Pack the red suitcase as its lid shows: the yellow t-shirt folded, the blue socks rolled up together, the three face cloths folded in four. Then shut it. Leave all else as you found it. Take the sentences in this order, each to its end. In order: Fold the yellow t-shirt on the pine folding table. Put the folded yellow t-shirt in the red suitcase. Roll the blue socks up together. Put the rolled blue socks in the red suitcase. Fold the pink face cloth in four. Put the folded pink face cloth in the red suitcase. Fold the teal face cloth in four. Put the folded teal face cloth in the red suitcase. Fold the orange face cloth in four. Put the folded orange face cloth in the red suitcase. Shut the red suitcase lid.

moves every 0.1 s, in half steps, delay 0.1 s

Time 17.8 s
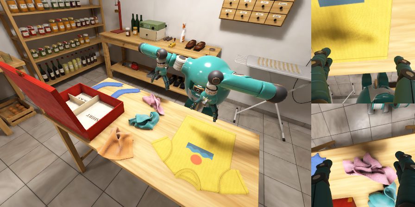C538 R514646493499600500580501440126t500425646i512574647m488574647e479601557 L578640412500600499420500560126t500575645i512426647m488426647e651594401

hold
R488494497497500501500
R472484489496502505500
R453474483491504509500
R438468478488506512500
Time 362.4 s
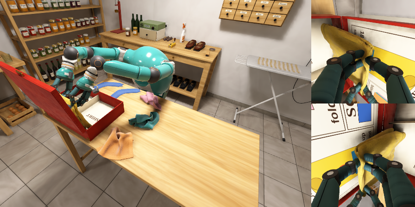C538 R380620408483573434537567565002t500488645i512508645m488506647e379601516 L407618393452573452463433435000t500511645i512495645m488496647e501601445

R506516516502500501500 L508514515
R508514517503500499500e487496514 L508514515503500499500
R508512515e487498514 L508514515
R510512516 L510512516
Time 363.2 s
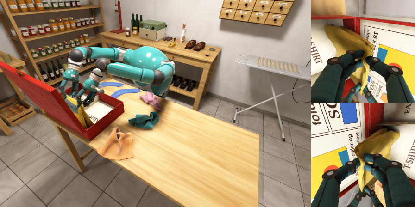C538 R384626415483575436538565566002t500488645i512508645m488506647e373602520 L411624400453575453463435434000t500511645i512495645m488496647e507604442

R509512518503500499500 L509512518503500499500
R508512517 L509512518503500499500
R508512515501500498500 L510512516503500499500
R508512515501500498500 L510512516504500497500
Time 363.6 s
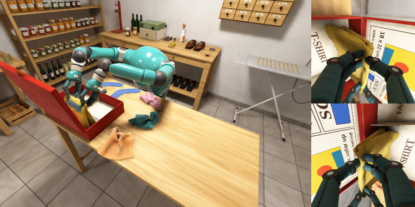C538 R386629419484576437538564567002t500488645i512508645m488506647e371603522 L413627403454576454462436433000t500511645i512495645m488496647e510604441

R508512515503500499500 L510512516
R508514515504500497500 L508512515503500499500
R508516515504500497500 L508514515503500499500
R508514515503500499500 L508516515504500497500
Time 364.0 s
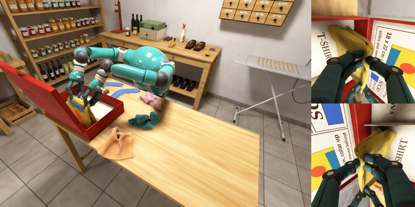C538 R388631422485577438539562568002t500488645i512508645m488506647e369604524 L415629407455577456461438431000t500511645i512495645m488496647e512605440

R508514517503500499500 L508516515
R508514517503500499500 L508514515503500499500
R508514515503500499500 L509514513503500499500
R508516512504500497500 L509514513504500497500
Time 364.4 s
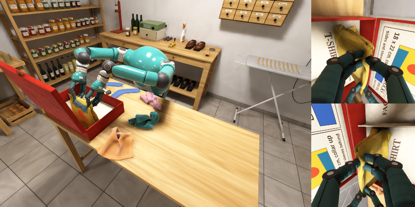C538 R390634425486579440539560569002t500488645i512508645m488506647e367605526 L417633410456579457461440430000t500511645i512495645m488496647e514606439

R508516512 L508516515
R507516514503500499500 L508516515503500499500
R508516515503500499500 L508516515503500499500e512498499
R507516514503500499500e495500506 L508516512503500499500
